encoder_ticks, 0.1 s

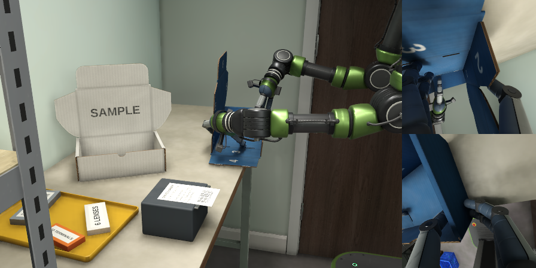R joints 3 4 97 56 -82 98, 551 -117 829, 22 26 -94, -18 -93 -31, 20, tips 0 -33 152, 12 0 143, -12 7 145. L joints 9 8 81 75 -40 153, 644 125 848, 33 -78 -53, 93 17 34, 85, tips 0 21 146, 12 -87 140, -12 -74 147. Torso joints 616. Base. Camera 371 1319 1279, 25 -91 -33, -96 -27 0
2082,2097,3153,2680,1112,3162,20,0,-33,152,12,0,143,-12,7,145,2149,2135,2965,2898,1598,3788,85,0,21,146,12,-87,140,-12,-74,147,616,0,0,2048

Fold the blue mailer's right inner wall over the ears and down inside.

2047,2099,3175,2600,1119,3192,5,0,-22,151,12,-2,142,-12,-4,139,2151,2131,2950,2948,1598,3713,84,0,20,145,12,-91,138,-12,-74,147,615,0,0,2048
